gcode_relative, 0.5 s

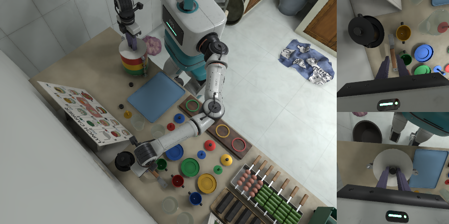R 338 -77 182, -1 0 -100, -22 97 0, 27. L 540 516 97, 0 0 -100, -95 -30 0, 26. Base. Camera 568 676 1045, -23 -34 -91, -88 48 4

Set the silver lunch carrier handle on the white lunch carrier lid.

T1 G91 G1 X0.8 Y-1.6 Z26.8 A0.0 B0.0 C0.5 S35.7
T2 G91 G1 X-0.5 Y0.8 Z-18.0
